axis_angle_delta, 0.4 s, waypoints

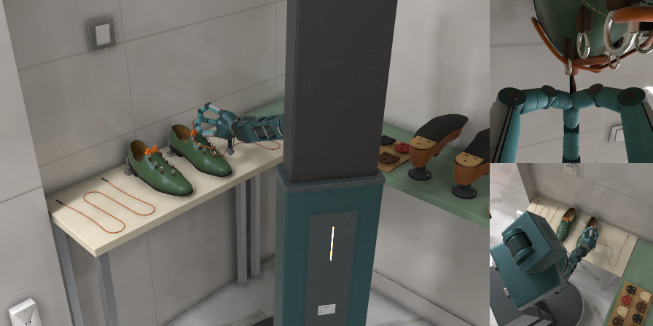R 469 254 143, 65 76 -1, -65 57 51, 0, tips 0 -7 138, 7 4 138, -7 4 137. Base. Camera -1230 386 934, 86 -14 -49, -17 -99 -1

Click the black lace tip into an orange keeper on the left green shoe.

position: -0.1 0.0 -0.6; rotation: -0.72 0.68 0.15 0.4; thumb: 0.0 0.9 -0.6; index: -1.0 -0.6 -0.8; middle: 0.9 -0.5 -0.7
base: 0.0 0.0 0.0
